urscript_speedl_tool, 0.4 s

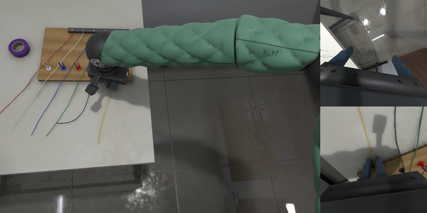R -96 784 356, 0 100 0, -98 0 20, 14. L -298 567 -153, 0 100 0, -55 0 -84, 110. Camera 1619, 7 94 34, 100 -8 0

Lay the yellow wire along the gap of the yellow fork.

speedl(in_tool([0.001, 0.002, 0.002, 0.01, -0.02, -0.01]), a=5) # right
rq_move(255) # right
speedl(in_tool([0.000, 0.000, 0.000, 0.00, 0.00, 0.00]), a=5) # left
rq_move(0) # left
